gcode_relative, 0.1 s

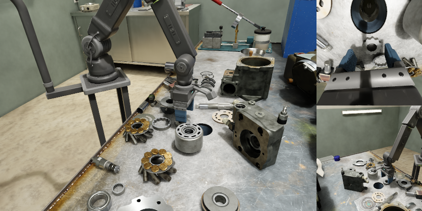R 306 230 52, 0 0 -100, 69 -73 0, 73. Camera 926 -94 490, -82 29 -50, 37 92 -7

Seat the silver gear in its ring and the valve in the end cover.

G4 P0
